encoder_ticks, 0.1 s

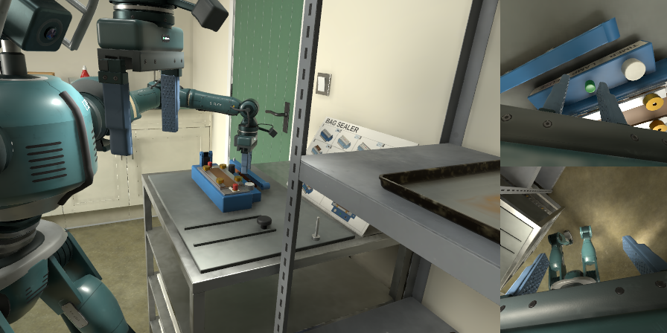R joints 152 36 -120 97 -42 96 -129, 379 -173 383, 0 0 -100, 0 -100 0, 110. L joints 52 94 -58 90 -87 85 -5, 347 579 95, 0 -1 -100, -2 -100 1, 42. Torso joints 361. Base. Camera 577 -549 481, -18 93 -31, 98 21 5
3776,2452,681,3156,1570,3146,581,110,2642,3122,1393,3068,1061,3013,1991,42,361,0,0,2048

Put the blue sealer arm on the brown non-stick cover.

3776,2453,681,3156,1570,3146,581,110,2641,3110,1400,3048,1050,3016,1874,42,361,0,0,2048
